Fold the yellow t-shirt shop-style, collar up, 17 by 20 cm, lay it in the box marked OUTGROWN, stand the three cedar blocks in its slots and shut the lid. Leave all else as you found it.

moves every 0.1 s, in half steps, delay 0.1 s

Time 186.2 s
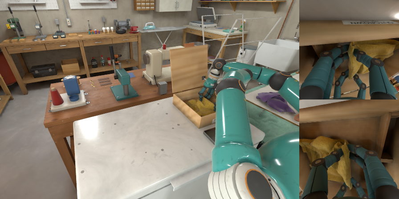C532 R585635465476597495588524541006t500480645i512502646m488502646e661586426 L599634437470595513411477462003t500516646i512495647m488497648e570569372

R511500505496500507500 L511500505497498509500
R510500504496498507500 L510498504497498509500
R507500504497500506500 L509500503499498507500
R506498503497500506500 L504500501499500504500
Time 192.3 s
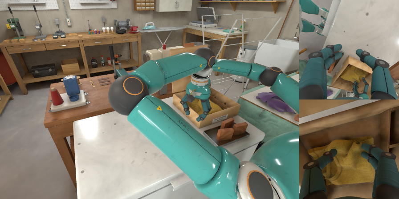C532 R576631462498599510597500523060t500461645i512538646m488538646e645579425 L542599377501600503423499564034t500526646i512475646m488475647e487547328

R500516500 L461498471496520501500e482508464
R500512500 L474500481496512501500
R500506500 L486500489499508501500
L493500496
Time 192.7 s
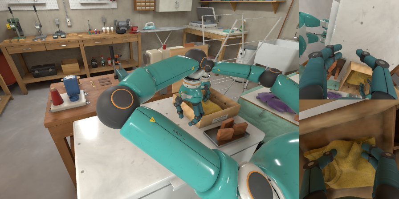C532 R576634462498599510597500523060t500461645i512538646m488538646e645581426 L535598371500600500433500574034t500526646i512475646m488475647e482549319

hold
L500500500
hold
Rt500496500i500505500m500504500
R497502500t500487500i500515500m500514500
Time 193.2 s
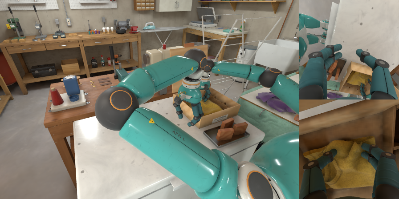C532 R576634462498599510597499523061t500461645i512538646m488538646e645581426 L534598370500600500434500575034t500526646i512475646m488475647e481550319

R494502497500498500500t500482500i500525499m500525499
R494502497500496500500t500484500i500525499m500525499
R494502497500496500500t500488500i500519498m500520498
R494502497500496500500t500492499i500508499
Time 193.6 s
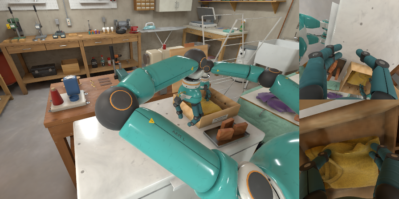C532 R575634461498599510597499525102t500444646i512563646m488562646e645581426 L534598370500600500433500575034t500526646i512475646m488475647e481550319

R493500496500496500500t500494499i500495501m500505499
R493500496500496500500i500491501m500500499
R494500497500496500500t500507501i500496502m500496502
R494500497500496500500t500515501i500495502m500490503
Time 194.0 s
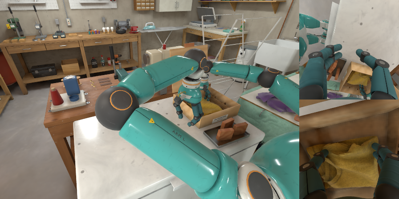C532 R574634461498599510596499528110t500439645i512561646m488568645e644581426 L534598370500600500433500575034t500526646i512475646m488475647e481550319

R493500496500496500500t500522500i500490502m500484503
R493500496500496500500t500525498i500483502m500479503
R494500497500496500500t500519498i500485501m500483502
R494500497501496499500t500508500i500493501m500492501
